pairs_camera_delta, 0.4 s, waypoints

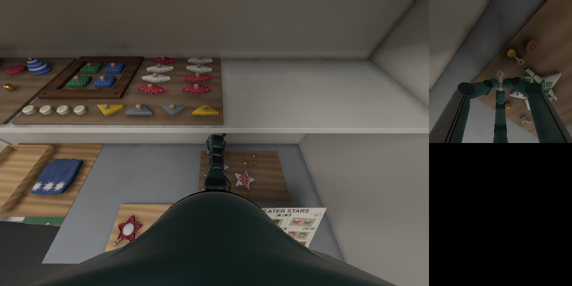R -4 65 957, 0 56 83, 22 80 -55, 12, tips 0 -14 152, 12 7 152, -13 8 152. Base. Camera 878, 0 -56 -83

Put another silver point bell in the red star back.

position x=-14 y=+1 z=-9 rotation rx=-0.8 ry=-0.9 rz=-1.7 grip=-12 thumb thumb_x=+0 thumb_y=+5 thumb_z=-3 index index_x=-9 index_y=-4 index_z=-5 middle middle_x=+8 middle_y=-5 middle_z=-4 | base forward=+0 left=+0 turn_left=+0.0
